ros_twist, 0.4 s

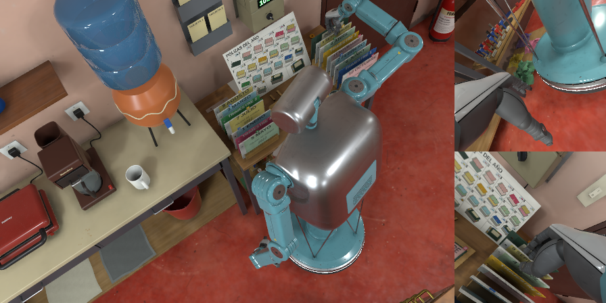R 397 -579 1001, -11 3 -99, 96 -25 -11, 18, tips 15 29 124, 22 63 127, 4 61 126. L 104 322 407, -8 12 -99, -57 81 14, 96, tips 15 12 123, 21 -106 124, 4 -106 125. Base. Camera -299 568 2327, 43 -25 -87, -72 -67 -17

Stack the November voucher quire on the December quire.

right_twist: {linear: {x: -0.089, y: -0.067, z: -0.025}, angular: {x: -0.16, y: -0.60, z: 0.00}}
right_gripper: {position: 0.018}
right_thumb: {thumb_x: 0.000, thumb_y: 0.000, thumb_z: 0.000}
right_index: {index_x: 0.000, index_y: 0.000, index_z: 0.000}
right_middle: {middle_x: 0.000, middle_y: 0.000, middle_z: 0.000}
left_twist: {linear: {x: 0.000, y: 0.000, z: 0.000}, angular: {x: 0.00, y: 0.00, z: 0.00}}
left_gripper: {position: 0.096}
left_thumb: {thumb_x: 0.000, thumb_y: 0.000, thumb_z: 0.000}
left_index: {index_x: 0.000, index_y: 0.000, index_z: 0.000}
left_middle: {middle_x: 0.000, middle_y: 0.000, middle_z: 0.000}
cmd_vel: {linear: {x: 0.000, y: 0.000}, angular: {z: 0.000}}
